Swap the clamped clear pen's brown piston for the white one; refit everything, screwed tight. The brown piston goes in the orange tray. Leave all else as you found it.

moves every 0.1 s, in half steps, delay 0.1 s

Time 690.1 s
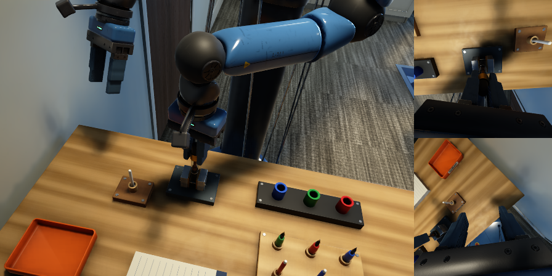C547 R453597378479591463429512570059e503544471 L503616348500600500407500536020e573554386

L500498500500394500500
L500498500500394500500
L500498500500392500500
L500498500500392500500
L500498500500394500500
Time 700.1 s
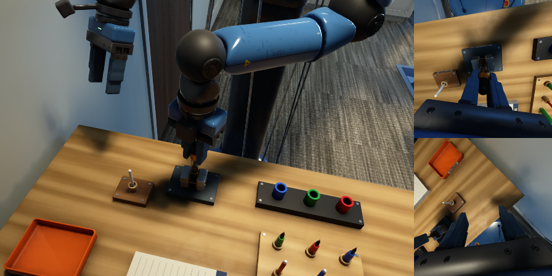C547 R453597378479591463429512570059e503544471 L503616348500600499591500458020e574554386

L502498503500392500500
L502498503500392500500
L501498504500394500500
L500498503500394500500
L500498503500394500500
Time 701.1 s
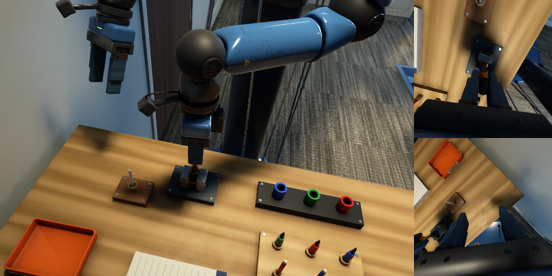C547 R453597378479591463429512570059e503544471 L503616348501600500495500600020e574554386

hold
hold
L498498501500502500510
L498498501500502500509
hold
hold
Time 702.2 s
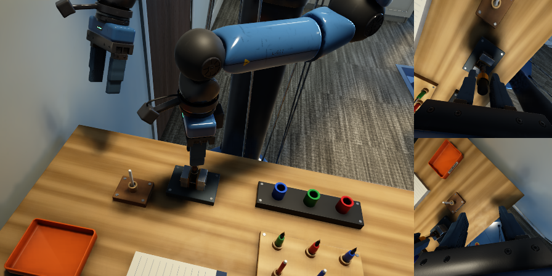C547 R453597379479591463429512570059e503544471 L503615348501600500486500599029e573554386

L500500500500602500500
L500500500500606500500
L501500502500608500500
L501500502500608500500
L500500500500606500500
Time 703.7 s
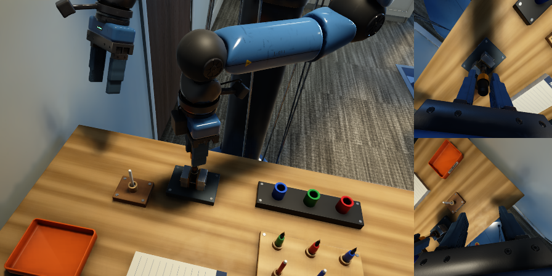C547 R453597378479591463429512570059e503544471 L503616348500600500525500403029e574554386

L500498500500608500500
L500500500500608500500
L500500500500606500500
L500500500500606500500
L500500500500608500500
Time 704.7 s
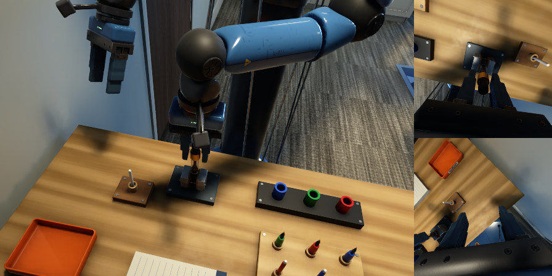C547 R453597379479591463429512570059e503544471 L503615348500600500403500522029e574554386

L500500500500600500500
L500500500500560500500
L500500500500520500500
hold
L500500500500500500471
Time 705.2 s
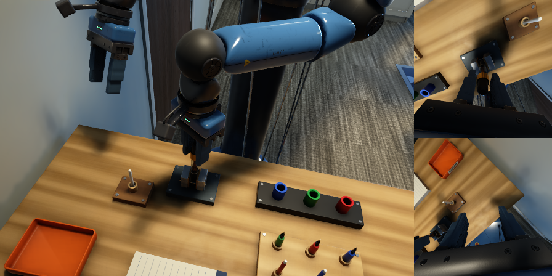C547 R453597378479591463429512570059e503544471 L503616348500600500431500572029e574554386

hold
hold
hold
L500498500
hold
L500498500500492500500
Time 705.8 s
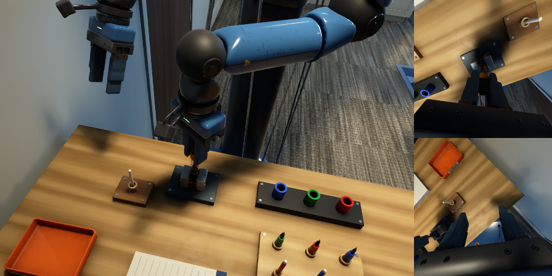C547 R453597378479591463429512570059e503544471 L503616348500600500431500572020e574554386

L500498500500454500500
L500498500500414500500
L500498500500398500500
L500498500500394500500
L500498500500392500500
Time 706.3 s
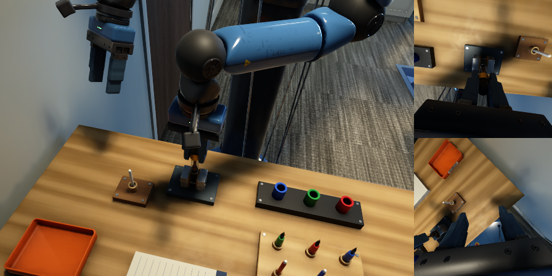C547 R453597378479591463429512570059e503544471 L503616348500600500401500517020e574554386

L502498499500392500500
L502498499500394500500
L502498499500394500500
L503498500500392500500
L503498500500392500500
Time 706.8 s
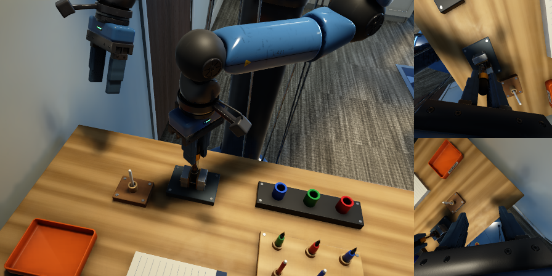C547 R453597379479591463429512570059e503544471 L503616348500600500435500424020e574554386

L503498500500392500500
L503498500500394500500
L503498500500394500500
L503498500500394500500
L503498500500392500500
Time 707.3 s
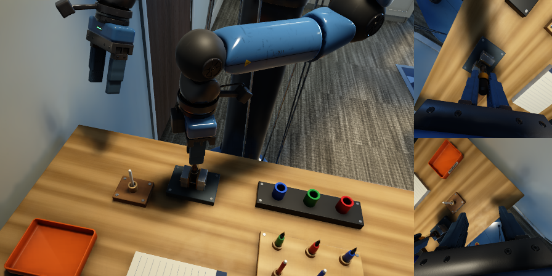C547 R453597378479591463429512570059e503544471 L503616348500600500531500405020e574554386

L503498500500392500500
L502498503500394500500
L502498503500394500500
L502498503500392500500
L502498503500392500500
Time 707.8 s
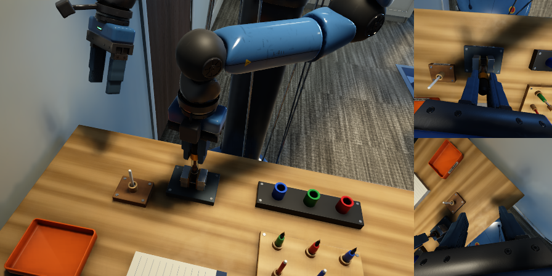C547 R453597378479591463429512570059e503544471 L503616348500600499597500477020e574554386

L501498502500394500500
L501498502500394500500
L501498502500394500500
L501498502500392500500
L501498502500392500500
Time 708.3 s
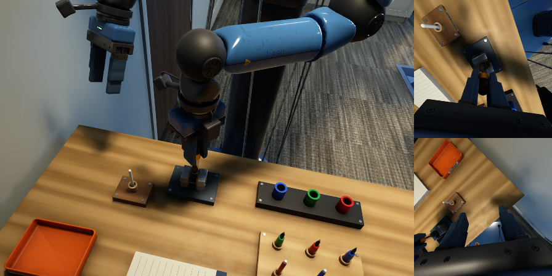C547 R453597378479591463429512570059e503544471 L503615348500600499570500571020e574554386

L500498503500394500500
L500498503500394500500
L501498502500400500500
L500498500500438500500
hold
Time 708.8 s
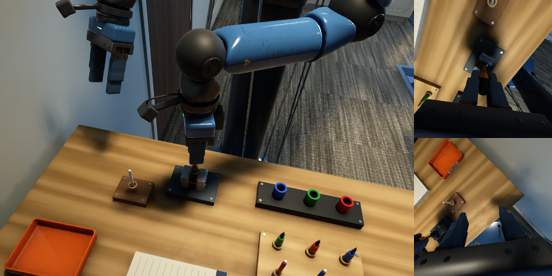C547 R453597378479591463429512570059e503544471 L503615348500600500482500598020e574554386

hold
L500498500500500500500
hold
L500498500500500500510
L500498500500500500509
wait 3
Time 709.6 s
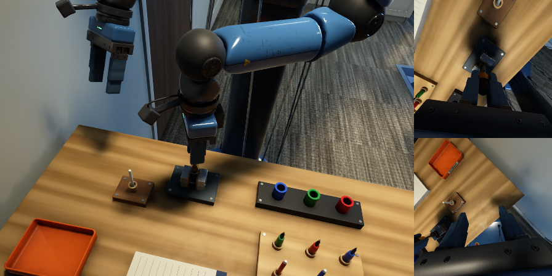C547 R453597378479591463429512570059e503544471 L503615348501600500478500598022e573554386

hold
L501500502500508500500
L501500502500544500500
L500500500500582500500
L500500500500600500500
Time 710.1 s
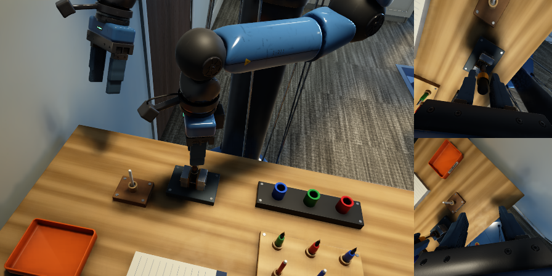C547 R453597378479591463429512570059e503544471 L503615348500600500493500600029e574554386

L500500500500604500500
L500500500500604500500
L500500500500604500500
L500500500500604500500
L500500500500604500500
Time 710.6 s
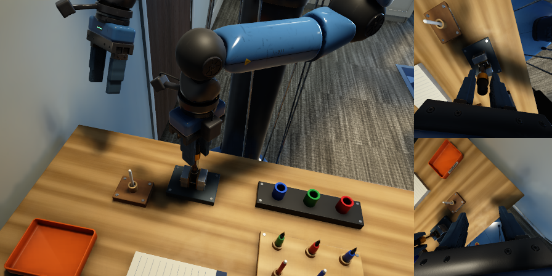C547 R453597378479591463429512570059e503544471 L503615348500600499579500561029e574554386

L500498500500604500500
L500498500500596500500
L500500500500558500500
L500500500502520499500
hold
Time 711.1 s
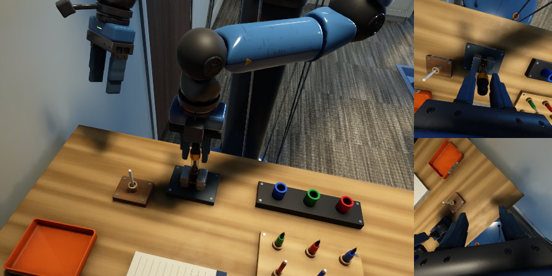C547 R453597378479591463429512570059e503544471 L503615348500600499598500481029e574554386

L500500500500500500471
hold
hold
hold
hold
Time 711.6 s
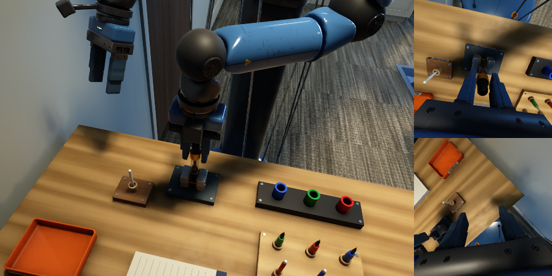C547 R453597378479591463429512570059e503544471 L503615348500600500598500480021e574554386

hold
L500498500500492500500
L500498500500456500500
L500498500500418500500
L500498500500400500500
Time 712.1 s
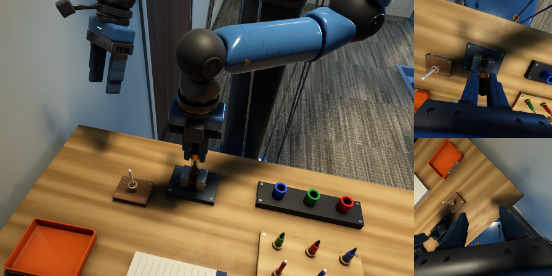C547 R453597378479591463429512570059e503544471 L503615348500600500600500494020e574554386

L503498500500396500500
L503498500500396500500
L503498500500398500500
L503498500500398500500
L503498500500404500500
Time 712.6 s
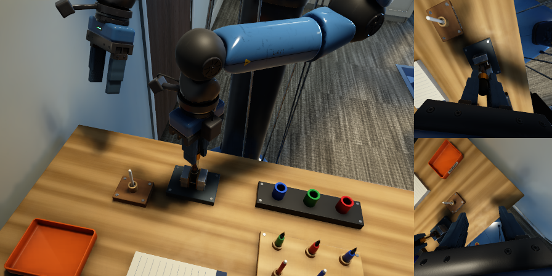C547 R452597378479591463429512570059e503544471 L503615348500600500561500579020e574554386

L503498500500440500500
hold
hold
L503498500500500500500
hold
L503498500500494500500
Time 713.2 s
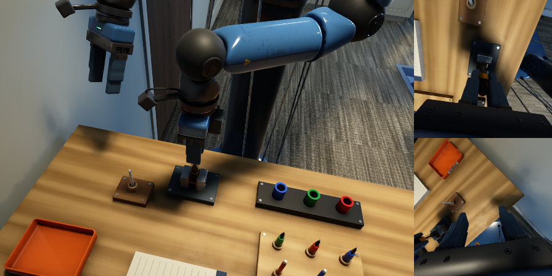C547 R453597378479591463429512570059e503544471 L503615348500600500519500598020e574554386

L503498500500456500500
L503498500500422500500
L501494502500442500500
L501492502
L501494502
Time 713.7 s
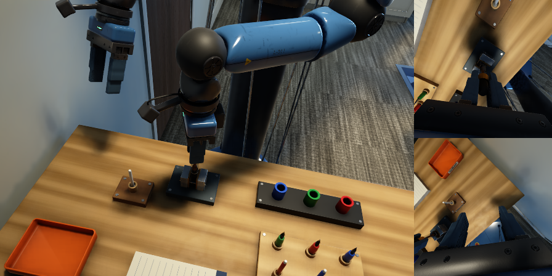C547 R453597378479591463429512570059e503544471 L503615348500600500479500598020e574554386

L500496500500500500500
hold
hold
L500484500
R502500499 L502468499
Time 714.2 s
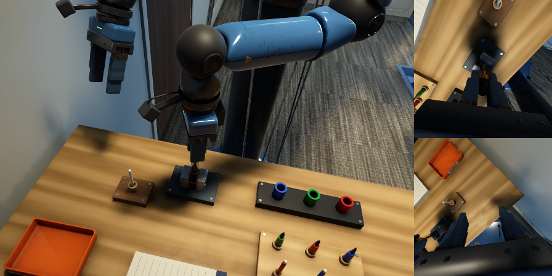C547 R453597378479591463429512570059e503544471 L503614348500600500478500598020e574554386

R514500492503500498500 L509456498498498501500
R531500482508498497493 L521452495496494501500
R553500468512496496500 L545472487491488504500
R571502458517494493487 L567500480486484508500
R583502451518494491500 L582518477483482510500
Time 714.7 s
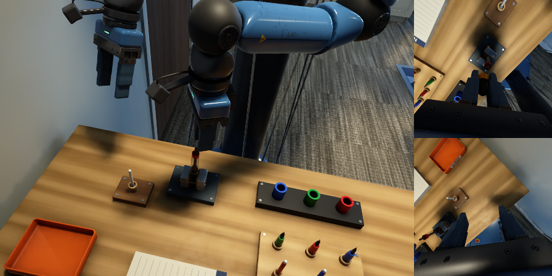C547 R459597374482593468429510569059e494546470 L508604347498600496473503596020e579554389

R590502446520494490493 L587524476483480510500
R591502445522492489500 L587524476483480510500
R591500445522492489494 L584524475481478511500
R591500445522494489500 L581524475482474513500
R590502446522494489495 L578522477486472515500
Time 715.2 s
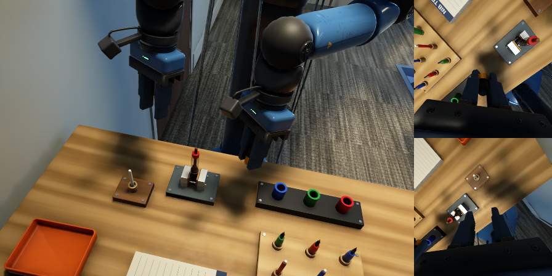C547 R484598360491598485425503566033e482553447 L532610340490597479454514588020e598551404

R579512452519494489500 L572518479487470517500
R564522462514494489500 L564518482489470516500
R538528477508496494500 L552516486492472513500
R513528490 L542512489494476512500
R502518499 L530506493496482511500
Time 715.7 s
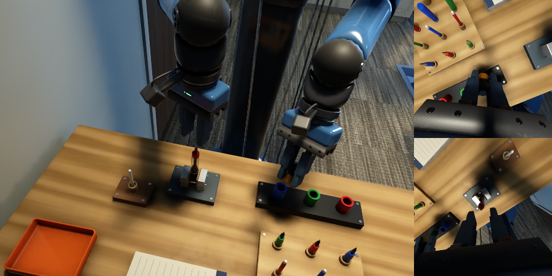C547 R503602348499600500422499562028e485554426 L550616335484592465430514570020e601546422

L520504497498488507500
L510502497
hold
L502500499500500500500
L500500500
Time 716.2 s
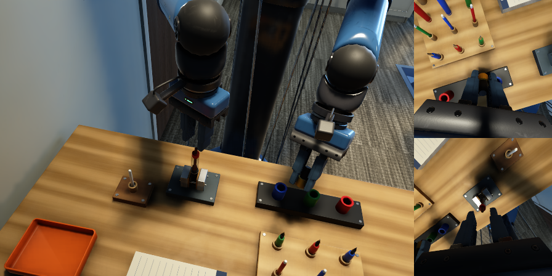C547 R503605348500600500422500562028e485554426 L555617334482591462423511563020e599545426

R500502500
R500510500
R500520500
R500530500
R500534500
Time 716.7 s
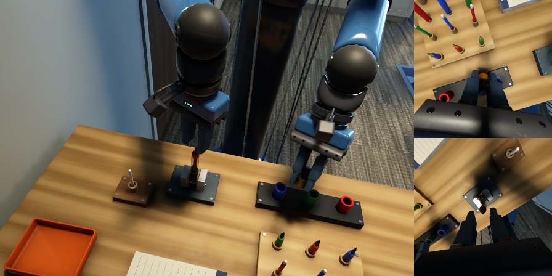C547 R503607348500600500422500562028e485554426 L555617334482591462423511563020e599545426

R500530500
R500522500
R500512500
hold
hold
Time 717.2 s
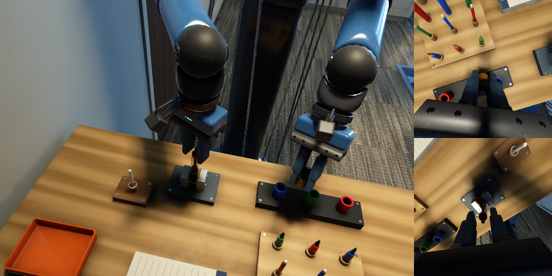C547 R503614348499600500422500562028e485554426 L555617334482591462423511563020e599545426

R500498500500500497472
hold
R500500500500500500500
hold
hold
